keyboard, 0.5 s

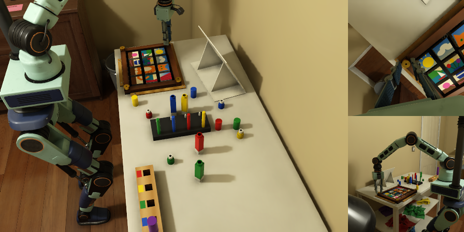R -68 876 1337, 0 100 -1, -29 -1 -96, 31. Base. Camera 1730, -3 73 68, 100 4 0

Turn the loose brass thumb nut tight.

> r1 q64
